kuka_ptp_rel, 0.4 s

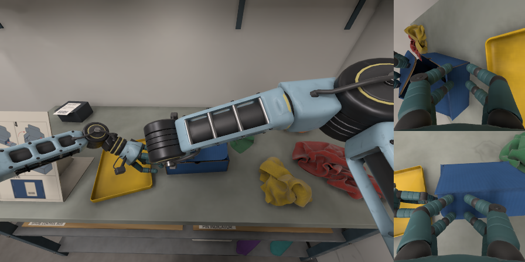R joints 116 6 -105 106 -106 78 13, 464 62 964, 61 1 -79, 2 -100 0, 17, tips 19 -18 130, 19 16 130, -19 16 130, -19 -14 129. L joints 88 63 -102 100 -44 53 104, 475 146 879, 1 -77 -64, 0 64 -77, 24, tips 18 20 131, 19 -20 131, -19 -18 130, -19 20 131. Torso joints 620. Base. Camera 138 2 1329, 76 0 -65, 0 -100 0

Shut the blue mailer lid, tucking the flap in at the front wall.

R: GRIP(23.4)
R: SET_thumb({thumb_x 0.0, thumb_y -1.3, thumb_z 0.5})
R: SET_index({index_x 0.0, index_y 1.7, index_z 0.3})
R: SET_middle({middle_x 0.0, middle_y 2.3, middle_z 0.6})
R: SET_ring({ring_x 0.0, ring_y -4.1, ring_z 0.9})
L: PTP_REL {A1 0.76, A2 0.27, A3 0.21, A4 0.40, A5 -0.08, A6 0.54, A7 0.82}
L: GRIP(24.1)
L: SET_middle({middle_x 0.0, middle_y -0.6, middle_z 0.9})
